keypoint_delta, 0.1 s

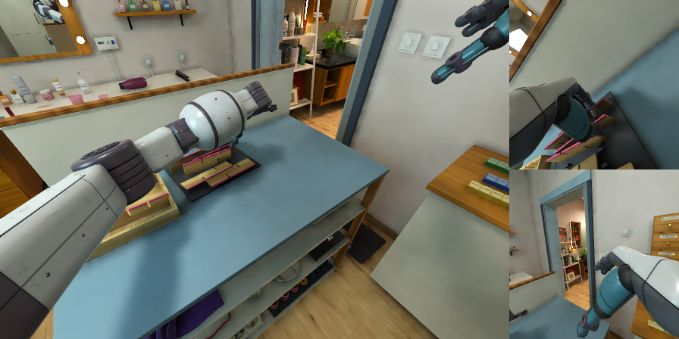R 344 70 417, -30 69 66, 57 -42 70, 119, tips 21 -14 152, 30 130 154, 6 130 155. L -102 475 761, -21 97 -8, 64 7 -76, 12, tips 21 -42 153, 30 -75 154, 6 -74 154. Base. Camera 1397, 0 63 77, 100 0 0

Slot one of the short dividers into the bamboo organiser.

R500500500t500500500i500500500m500500500 L500510499497500504503501497t500499500 B500500500
